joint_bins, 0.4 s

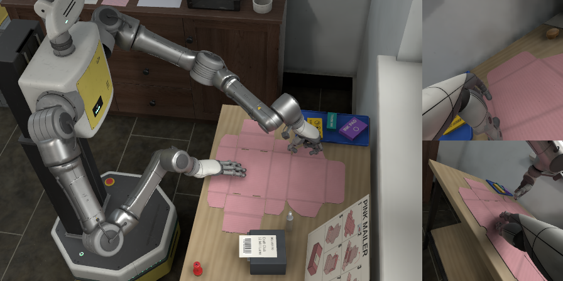R joints 20 32 -57 122 5 -71 45, 506 -57 721, 8 4 -100, 88 47 9, 40, tips 30 104 101, 29 155 104, 5 166 110, -19 157 105. L joints 63 14 -51 54 34 -74 55, 812 68 784, -18 -2 -98, -97 -14 18, 26, tips 15 -22 122, 17 -80 123, 6 -47 80, -11 -44 72. Torso joints 666. Base. Camera 806 -1146 2259, -17 63 -76, 98 19 -6

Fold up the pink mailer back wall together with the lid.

126 127 127 122 125 134 127 94 128 129 127 128 128 128 128 128 128 128 128 128 129 127 128 126 129 129 127 63 128 128 128 128 128 128 128 128 128 128 128 128 128 128 128 128
